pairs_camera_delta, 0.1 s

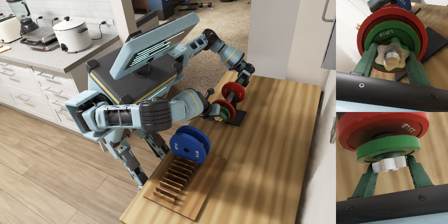R 248 27 1195, 63 34 70, 75 -5 -65, 52. L 375 -127 1356, -51 59 -62, -30 56 77, 49. Base. Camera 884, -13 -78 -62

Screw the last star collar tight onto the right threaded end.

R: position x=+1 y=+1 z=-1 rotation rx=+0.0 ry=+0.1 rz=+0.1 grip=-9 | L: position x=+1 y=+0 z=-1 rotation rx=-13.3 ry=+16.3 rz=-17.0 grip=-10 | base forward=+0 left=+0 turn_left=+0.0
